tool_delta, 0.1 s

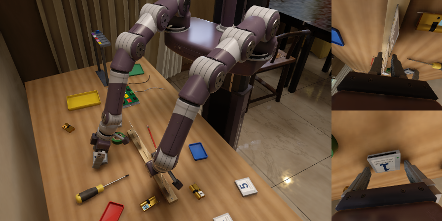R -302 848 737, -41 91 -8, 19 0 -98, 94. L -39 792 625, -16 86 49, -88 10 -46, 26. Base. Camera 868, -1 63 78, 100 1 0

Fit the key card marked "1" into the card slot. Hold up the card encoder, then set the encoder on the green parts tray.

R500500501500500500500 L501500501500500500497 B500500500
